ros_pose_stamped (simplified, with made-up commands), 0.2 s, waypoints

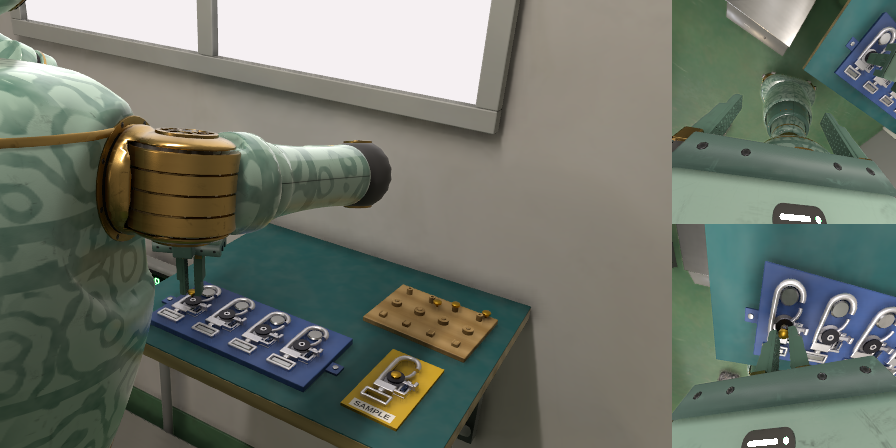R 416 -91 50, 0 0 -100, 14 -99 0, 14. L 319 100 199, 0 0 -100, 1 -100 0, 110. Camera -477 -493 629, 89 16 -42, 21 -98 6
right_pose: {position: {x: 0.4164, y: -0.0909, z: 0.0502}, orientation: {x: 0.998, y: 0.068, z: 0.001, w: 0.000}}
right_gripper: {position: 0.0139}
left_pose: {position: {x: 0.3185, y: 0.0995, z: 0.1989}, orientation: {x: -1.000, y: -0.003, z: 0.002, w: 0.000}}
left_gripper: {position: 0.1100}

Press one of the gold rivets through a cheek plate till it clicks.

right_pose: {position: {x: 0.4170, y: -0.0909, z: 0.0465}, orientation: {x: 0.998, y: 0.068, z: 0.002, w: 0.000}}
right_gripper: {position: 0.0070}
